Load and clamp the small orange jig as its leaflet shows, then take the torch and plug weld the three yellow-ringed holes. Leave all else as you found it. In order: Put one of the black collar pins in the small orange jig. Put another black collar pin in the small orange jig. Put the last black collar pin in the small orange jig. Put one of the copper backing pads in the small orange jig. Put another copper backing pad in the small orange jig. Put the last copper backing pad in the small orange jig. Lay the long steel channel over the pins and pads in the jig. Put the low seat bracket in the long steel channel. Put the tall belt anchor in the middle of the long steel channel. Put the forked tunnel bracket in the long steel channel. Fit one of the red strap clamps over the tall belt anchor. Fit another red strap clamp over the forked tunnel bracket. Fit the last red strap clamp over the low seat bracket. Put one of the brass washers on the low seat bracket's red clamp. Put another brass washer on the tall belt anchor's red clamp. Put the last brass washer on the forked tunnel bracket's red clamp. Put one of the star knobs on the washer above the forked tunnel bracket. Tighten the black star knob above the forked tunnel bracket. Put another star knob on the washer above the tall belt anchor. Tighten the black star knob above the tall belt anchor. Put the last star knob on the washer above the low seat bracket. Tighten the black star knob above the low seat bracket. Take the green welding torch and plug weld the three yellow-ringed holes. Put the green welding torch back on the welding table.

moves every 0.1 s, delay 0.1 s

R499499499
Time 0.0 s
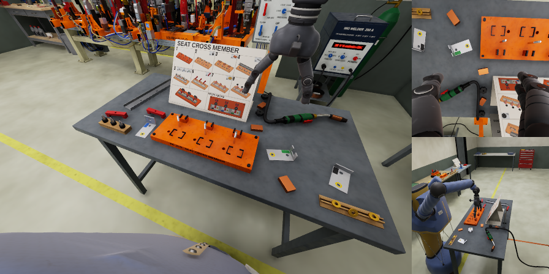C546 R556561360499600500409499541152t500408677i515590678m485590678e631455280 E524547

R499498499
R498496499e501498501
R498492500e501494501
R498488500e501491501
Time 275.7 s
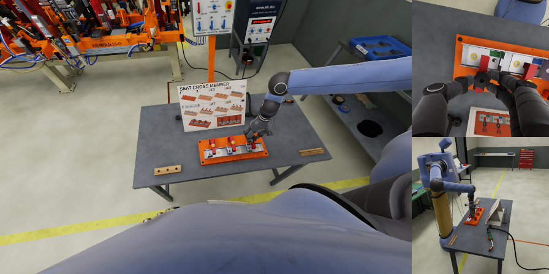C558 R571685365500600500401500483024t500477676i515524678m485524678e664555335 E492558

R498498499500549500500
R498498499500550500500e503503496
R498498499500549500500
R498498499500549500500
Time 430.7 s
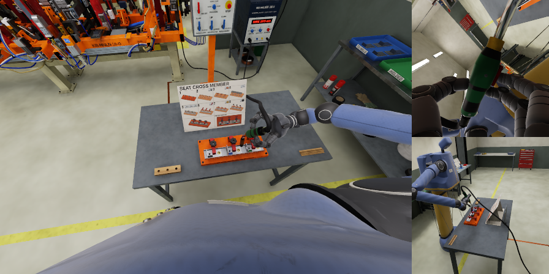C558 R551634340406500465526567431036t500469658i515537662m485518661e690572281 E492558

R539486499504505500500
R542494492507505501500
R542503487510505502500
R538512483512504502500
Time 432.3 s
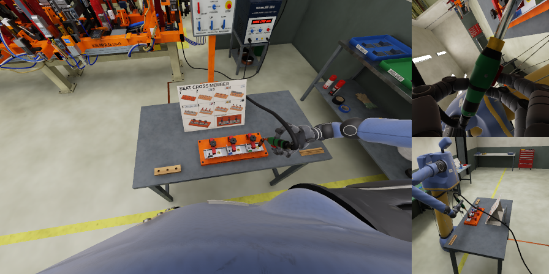C558 R578646333403503476516582445036t500469658i515538662m485518661e694553272 E492558

hold
R498499498
hold
hold
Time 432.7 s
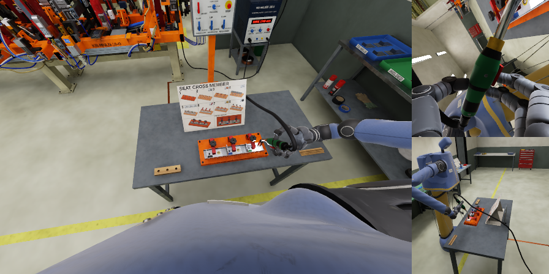C558 R578649333403503476516582445036t500469658i515538662m485518661e693556272 E492558

hold
hold
hold
hold
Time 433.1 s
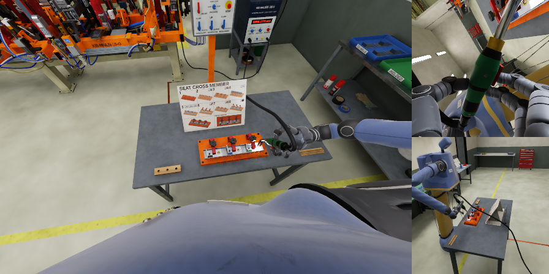C558 R578649333403503476516582445036t500469658i515538662m485518661e694556272 E492558

hold
hold
hold
hold
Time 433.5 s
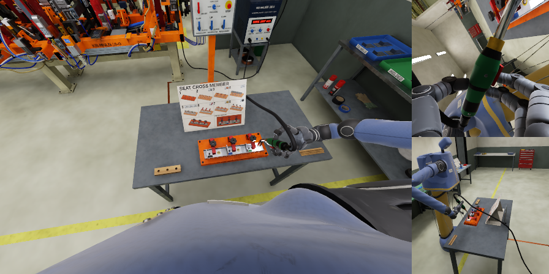C558 R578649333403503476516582445036t500469658i515538662m485518661e694556272 E492558

hold
hold
hold
hold
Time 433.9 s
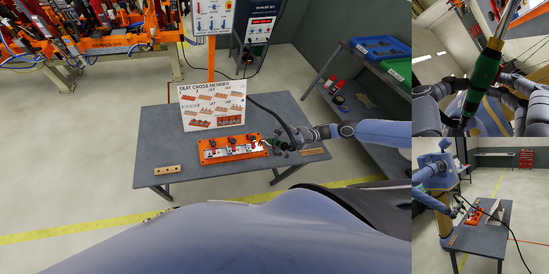C558 R578649333403503476516582445036t500469658i515538662m485518661e694556272 E492558

hold
hold
hold
R499495500
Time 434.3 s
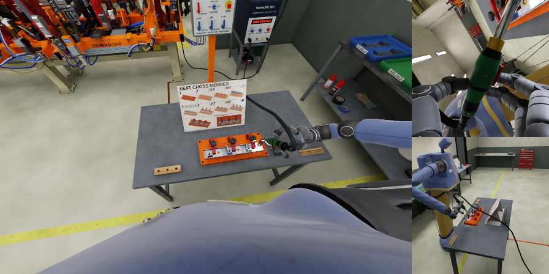C558 R578649333403503476516582445036t500469658i515538662m485518661e694556272 E492558

R499488504498499499500
R499480509496499499500
R499474512494499499500
R500471513493498499500
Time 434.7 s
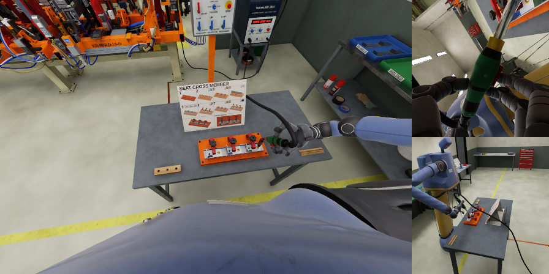C558 R578645336403503476517580442036t500469658i515538662m485518661e693555273 E492558

R504469515492498499500
R509469515493499499500
R515473510496499499500
R520479504500499500500
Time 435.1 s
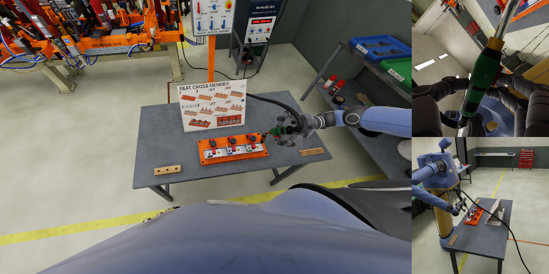C558 R580634342404501473519572433036t500469658i515538662m485518661e694552272 E492558

R521486499502499501500
R519490496504499501500
R511494496
R503496497
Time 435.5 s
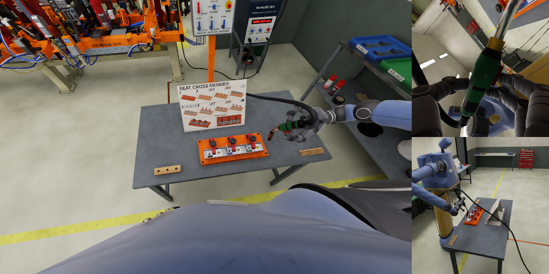C558 R589629343404500472520572433036t500469658i515538662m485518661e694545271 E492558

hold
hold
R507502506505502500500
R517508515509505501500
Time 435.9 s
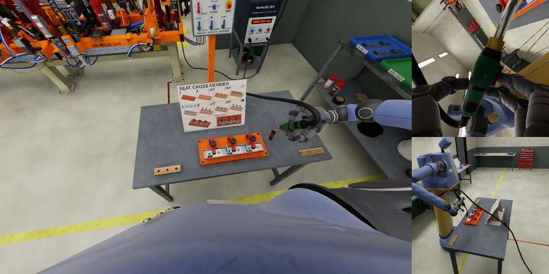C558 R590628343404500472520573434036t500469658i515538662m485518661e694545270 E492558

R524513522512508502500
R526515526514509502500
R527518530515509501500
R528520533515510501500
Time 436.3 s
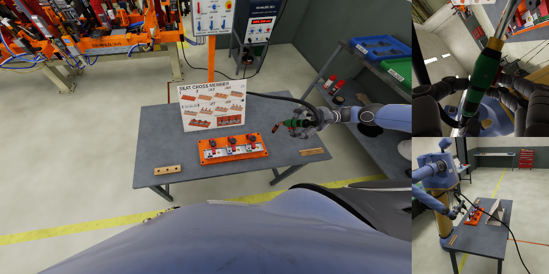C558 R599634352402501481512582444036t500469658i515537662m485518661e694547271 E492558

R528521535515509500500
R526522536515508499500
R524522538515507497500
R521522538514506496500
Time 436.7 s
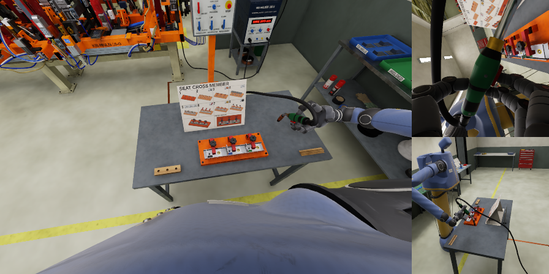C558 R611644367400503493506592461036t500469658i515537662m485518661e693557273 E492558

R516516533511503496500
R510512525507501496500
R507510522506501495500
R506509520506501494500
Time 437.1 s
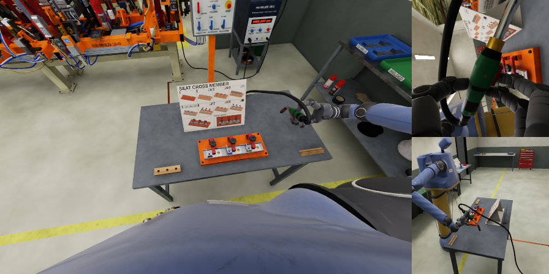C558 R619653381400508498508596474036t500469658i515537662m485518661e690567279 E492558

R505506517505500494500e492509523
R503503513504499493500e492506523
R502503510504499492500
R502502510504500492500
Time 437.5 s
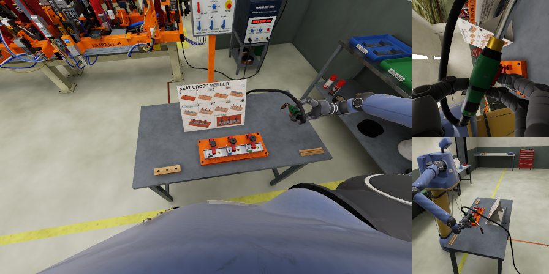C558 R621658389401515499515597480036t500469658i515537662m485518661e688570287 E492558

R502502510503500492500
R502503511503499492500e492503522
R502505517505498488500e489503526
R503508522505498483500
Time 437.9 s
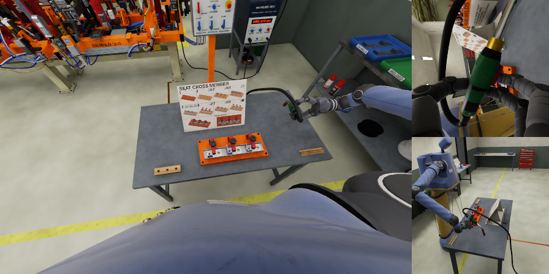C558 R623661394403526500526595484036t500469658i515537662m485518661e686569292 E492558

R501509525505498479500
R499510526504498477500
R495511526502498476500
R493510527500500476500
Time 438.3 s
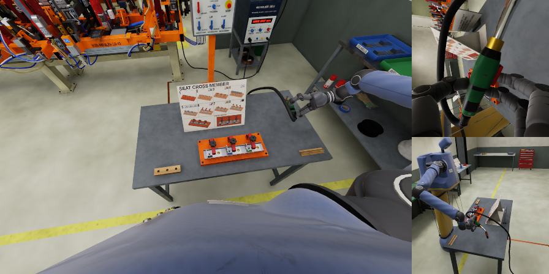C558 R625667404414550500550586490036t500469659i515537662m485518661e683567301 E492558

R493509525499502477500
R493508523497504477500
R494508521496507478500
R493508521496508478500t500513493i500487495
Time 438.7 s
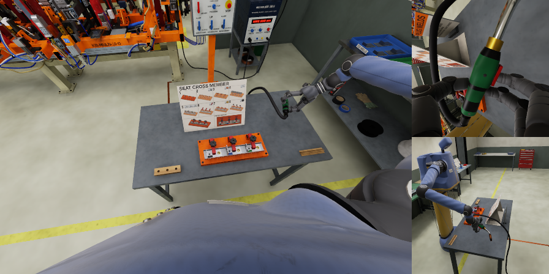C558 R623674415434575500575565487036t500468659i515537662m485518661e679566310 E492558

R493510520497509479500
R492511520497510479500
R492512519498511479500
R490512519499512479500
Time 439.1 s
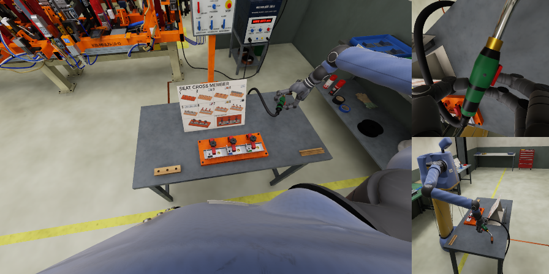C558 R622680424459591501588540473036t500468659i515537662m485518661e673566320 E492558

R489514518500513480500
R488515518500513481500
R489520515501512483500
R491524513501509485500
